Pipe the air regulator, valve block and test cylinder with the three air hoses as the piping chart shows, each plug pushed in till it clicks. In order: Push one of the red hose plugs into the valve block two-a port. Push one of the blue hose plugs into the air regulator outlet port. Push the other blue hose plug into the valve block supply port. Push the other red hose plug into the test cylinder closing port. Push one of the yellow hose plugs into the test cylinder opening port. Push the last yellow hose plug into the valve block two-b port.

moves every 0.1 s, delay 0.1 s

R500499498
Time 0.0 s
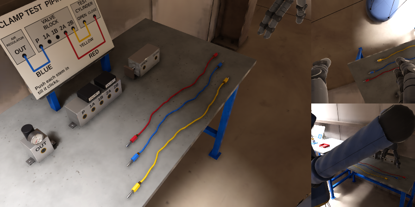C546 R615626472500600500413500451152t500408677i515590678m485590678e721537445

hold
hold
R499498499
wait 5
R500499498500498500500t500501500i500499500m500499500
R500504498500490500500t500509500i500491500m500491500e500492494
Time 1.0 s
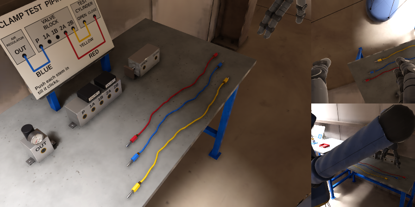C546 R615626472500600500413500451152t500408677i515590678m485590678e721537445

R499509498500481500500t500512500i500488500m500488500e497481486
R499510498500477500500t500511499i500489499m500489499e496481486
R500509498501478500500t500508499i500490499m500490499e498491493
R500506499501487500500t500507500i500489500m500489500
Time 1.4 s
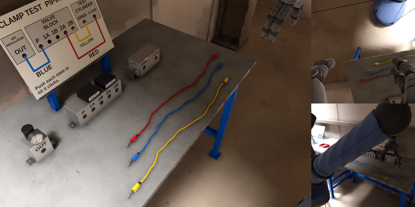C546 R615630472500600499426500433135t500420677i515578678m485578678e719530441

Rt500506500i500488500m500488500
Rt500506500i500488500m500488500
R499498498500500500500t500507500i500488500m500488500
Rt500508500i500488500m500488500
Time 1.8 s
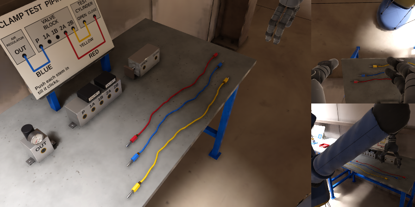C546 R615632472500600500434500425113t500428677i515564678m485564678e719529440

Rt500508500i500488500m500488500
Rt500509500i500488498m500488498
Rt500509500i500488492m500488492 B500501506
Rt500510500i500488487m500488487 B501503519
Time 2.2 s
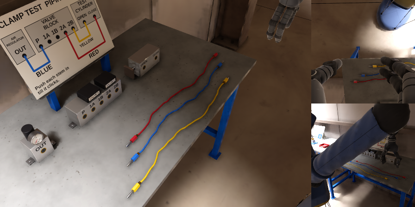C546 R615631472500600500434500424089t500438677i515550678m485550678e719529440

Rt500510500i500488485m500488485 B503506534
Rt500510498i500489490m500489490 B504509547
Rt500512490i500490495m500490495 B504511559
Rt500512485i500491498m500491498 B505513568
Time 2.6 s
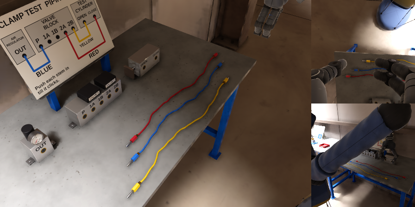C546 R597631469500600500441500419060t500450676i515533662m485533662e702529447

Rt500511485 B505514573
Rt500510491i500495500m500495500 B505514574
Rt500508496i500497500m500497500 B505513571
Rt500507499 B505512564
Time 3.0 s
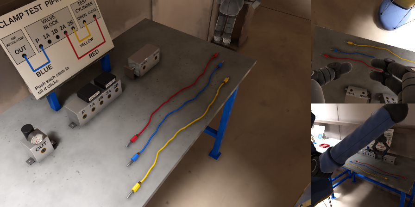C546 R556632457500600500459500409036t500466660i515524660m485524660e664529457

Rt500505500 B504510554
Rt500506500 B503508542
Rt500504499i500499499m500499499 B502505527
Rt500503500i500499500m500499500
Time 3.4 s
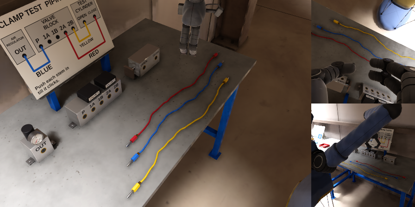C546 R526631442501600500475500403027t500473659i515523660m485523660e634529459

Rt500501499i500497499m500497499
Rt500499500i500500501m500500501
Rt500500501i500501500m500501500
Rt500500501
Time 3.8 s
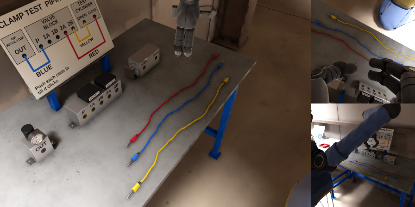C546 R523631440500600500477500403023t500476658i515521660m485521660e630529459

Ri500501500m500501500
hold
hold
hold
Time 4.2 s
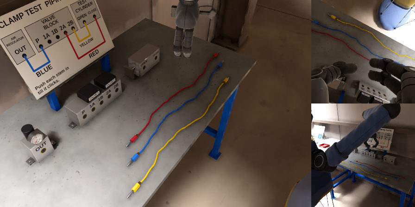C546 R523631440500600500476500403024t500476659i515522660m485522660e630529459

hold
R500499498
Re499500503
Re499498504
Re499497505
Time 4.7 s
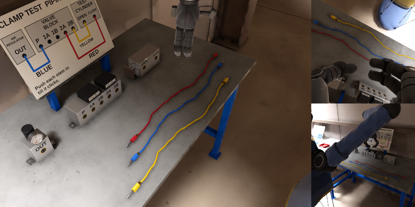C546 R523632440500600500476500403024t500476659i515523660m485523660e630529460

Re499498505
Re499497505
Re498496506
Re498495506
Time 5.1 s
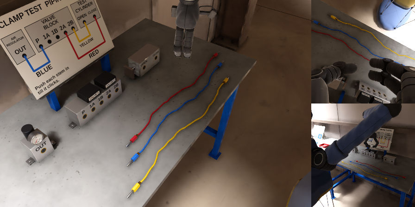C546 R523632440500600500476500403024t500476659i515523660m485523660e629527461

Re498495506
Re498495507
Re497493507
Re497492507
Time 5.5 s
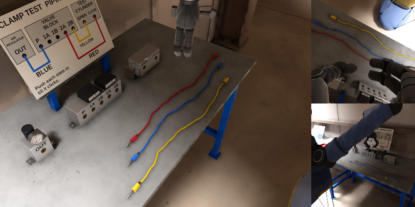C546 R523632440500600500476500403024t500476659i515523660m485523660e628524463

R501500498e497492508
Re496492508
Re496491508
Re496491508
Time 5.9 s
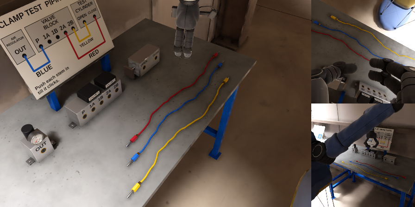C546 R523632440500600500476500403024t500476659i515523660m485523660e626519465

Re496491508
Re496491507
Re496491507
Re496492507
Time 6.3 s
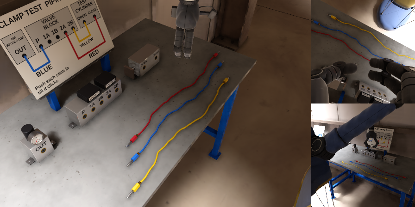C546 R523632440500600500476500403024t500476659i515523660m485523660e624514467

Re496492507
Re496492507
Re496492507
Re496492507
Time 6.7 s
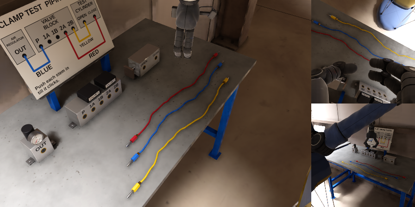C546 R523632440500600500476500403024t500476659i515523660m485523660e621509470

Re495492507
Re495491506
R500498498e495492506
Re496492506
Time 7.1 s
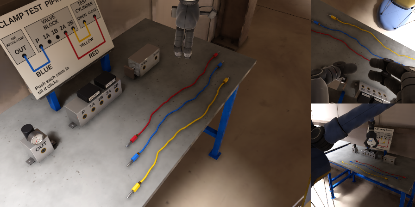C546 R523632440500600500476500403024t500476659i515523660m485523660e618505472

Re496492506
Re495492506
R501498498e495492506
Re495492506
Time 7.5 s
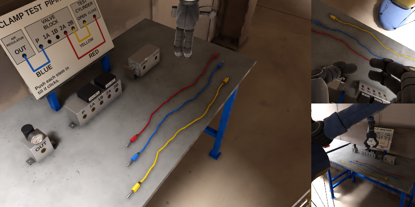C546 R523632440500600500476500403024t500476659i515523660m485523660e616500473

Re495492506
Re494492505
R500498498e495492505
Re495493505
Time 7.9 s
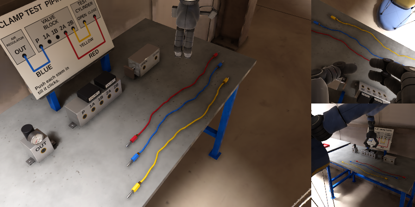C546 R523632440501600500476500403024t500476659i515523660m485523660e612496475

Re495493505
Re496494504
Re498496504
R501498498e499498503
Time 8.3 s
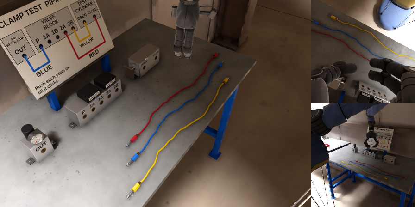C546 R523632440500600500476500403024t500476659i515523660m485523660e609492476

Re499497503
Re499498503
Re499498503
hold
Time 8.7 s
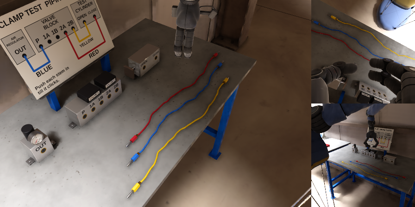C546 R523632440500600500476500403024t500476659i515523660m485523660e608490477

Re500500502
hold
hold
hold
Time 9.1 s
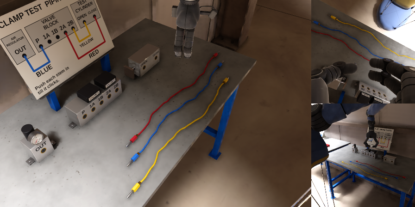C546 R523632440500600500476500403024t500476659i515523660m485523660e607489477

hold
hold
R493506490500498500500e493518506
R484515481500494500500e482536509
R478524475500487500500e471540506
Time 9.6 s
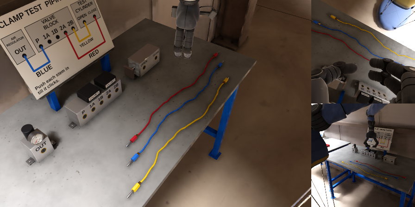C546 R522632439500600500477500403024t500476659i515523660m485523660e606491478

R474527472500480500500
R472529469500476500500
R472530466500474501500
R472531466500473501500
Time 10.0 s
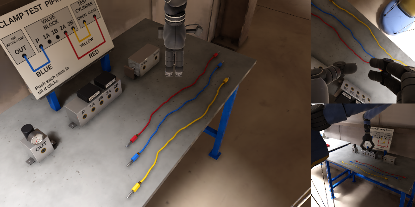C546 R511644428501600500503500400024t500476659i515523660m485523660e589503477

R472531467500472501500e460533490
R471531468500472501500
R472533468499472501500
R471533467500472501500
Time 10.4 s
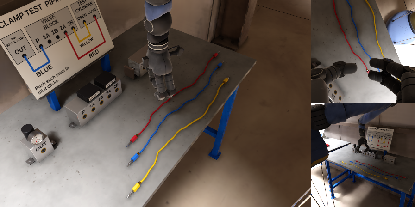C546 R499658414501600500542500409024t500476659i515523660m485523660e570514471

R471533467500473501500e464535482
R473533469500476501500e470539484
R476534472500481501500
R480527477500488502500
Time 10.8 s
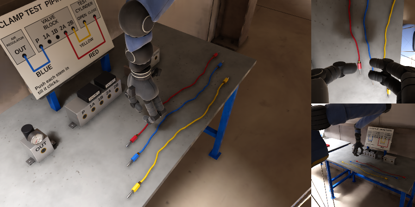C546 R487673401501600500574499432024t500476659i515523660m485523660e553527462

R486519483
R493510491500499501500
R498503496
hold
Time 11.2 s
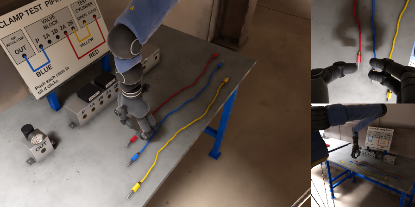C546 R480683394500600500581500441024t500476659i515523660m485523660e544535455

hold
hold
hold
hold
R500497497
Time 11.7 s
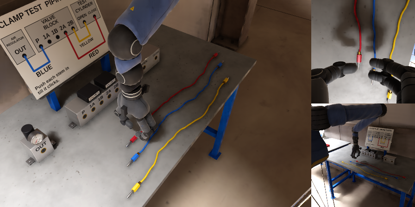C546 R480683394500600500581500441024t500476659i515523660m485523660e544535455

hold
R500498498
hold
hold
R500506504500501500500
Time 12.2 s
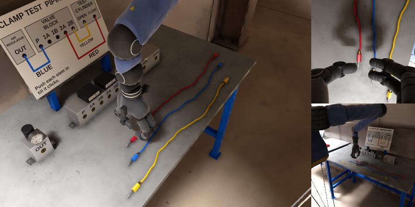C546 R480682394500600500581500441024t500476659i515523660m485523660e544535455

R499515509
R499523510500501500500
R499526508500502500500
R500526504
